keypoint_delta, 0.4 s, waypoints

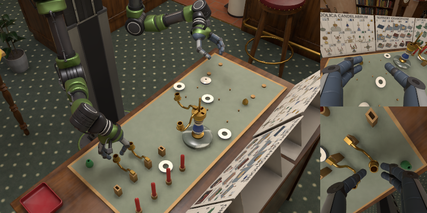R -213 1010 731, 0 100 0, -99 0 -16, 32, tips 0 -25 145, 12 24 147, -12 24 147. L 206 876 1161, 47 42 -78, -86 0 -52, 50, tips 0 34 146, 12 -33 146, -12 -34 147. Base. Camera 1112, -3 72 69, 100 4 0

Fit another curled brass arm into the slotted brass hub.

R500520500490500498510500502t500504500i500495500m500495500 L499499499500502499506501506t500499500i500500500m500500500 B500500500
